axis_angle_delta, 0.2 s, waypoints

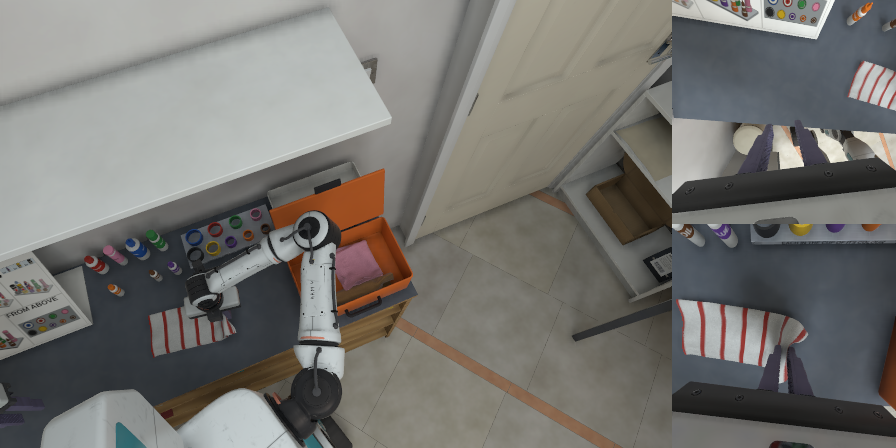R 396 -172 51, 2 3 -100, -43 -90 -4, 12. L 456 287 192, -4 -8 -100, -5 -100 8, 40. Base. Camera -13 -242 1281, 31 -26 -91, -65 -76 -1

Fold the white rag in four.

right position: 0.5 1.2 1.8; rotation: 0.81 0.07 0.58 0.9; gripper: 0.8
left position: 0.0 0.0 0.0; rotation: -0.67 0.14 0.73 0.1
base: 0.0 0.0 0.0
